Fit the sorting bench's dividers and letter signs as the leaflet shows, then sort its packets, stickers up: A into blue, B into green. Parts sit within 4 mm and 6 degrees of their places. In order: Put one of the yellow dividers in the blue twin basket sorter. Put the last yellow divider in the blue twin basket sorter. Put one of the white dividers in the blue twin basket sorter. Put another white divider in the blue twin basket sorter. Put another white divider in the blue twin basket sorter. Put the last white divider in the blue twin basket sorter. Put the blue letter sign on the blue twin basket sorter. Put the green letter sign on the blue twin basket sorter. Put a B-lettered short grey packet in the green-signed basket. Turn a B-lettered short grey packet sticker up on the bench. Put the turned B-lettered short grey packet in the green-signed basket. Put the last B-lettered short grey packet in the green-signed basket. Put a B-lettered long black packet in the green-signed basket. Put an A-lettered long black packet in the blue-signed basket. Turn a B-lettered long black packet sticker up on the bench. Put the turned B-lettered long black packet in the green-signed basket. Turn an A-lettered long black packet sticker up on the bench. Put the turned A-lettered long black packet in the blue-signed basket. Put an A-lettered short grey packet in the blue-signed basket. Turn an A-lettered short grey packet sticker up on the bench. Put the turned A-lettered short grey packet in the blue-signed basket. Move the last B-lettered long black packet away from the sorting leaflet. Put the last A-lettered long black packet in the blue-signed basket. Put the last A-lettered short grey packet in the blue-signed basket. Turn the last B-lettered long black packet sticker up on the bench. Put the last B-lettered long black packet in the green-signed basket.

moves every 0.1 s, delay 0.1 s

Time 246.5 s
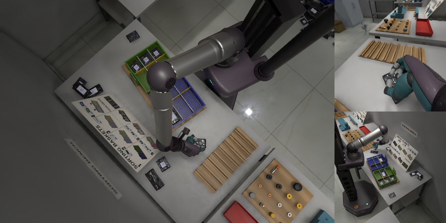C580 R543786258540579546573503431004t517532606i518559608m507544574r490541566l479539560e499677305

R505496504504469494500t500502500i500495500
R505496504504469494500t500503500i500495500
R506497504504469496500t501500500i500498500
R506497504504469497500t501503498i501496498m500500499r500500499l500500499
R507496504505469499500t501507496i502493495m500500497r500500497l500500497
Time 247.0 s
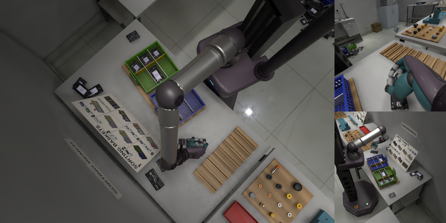C580 R544784260521573565596497472000t517536606i519552608m507544574r490541566l479539560e506686292

R507496505505469500500t501509495i502491494
R507496505505469501500t501508497i501493496m500500497r500500497l501500497
R507497506505469503500i500493496m500500497r499500497l501501498
R507497506505469504500t501508497m500500497l501501498
R507496506504469505500t501509496m500500497r500500497l500500498
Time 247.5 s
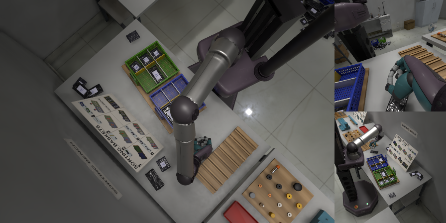C580 R546783262487568572598498520000t518539605i520549606m507544570r490540562l479540556e519690280

R507496507504469506500m500500497l500500498
R507496507503469507500m500500497r500501497l500500498
R507497508503469509500m500500497r500501497l500501498
R507497508503470510500m500500497l500501498
R507497508503471511500m500501498r500501498
